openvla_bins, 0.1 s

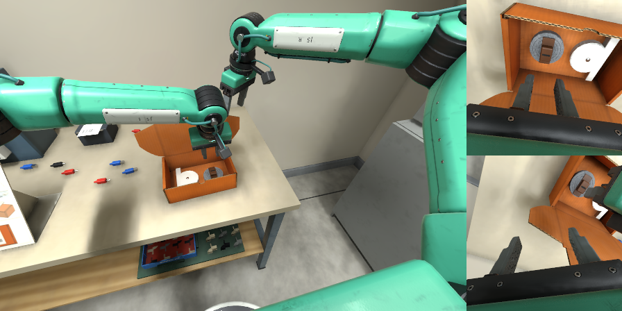R 1 -154 591, -17 63 76, -59 55 -59, 71. L -71 -6 599, -9 50 86, -96 19 -21, 31. Base. Camera 527, 0 -73 -69

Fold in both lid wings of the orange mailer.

128 128 128 128 128 128 165 119 120 112 128 136 135 86 128 128 128
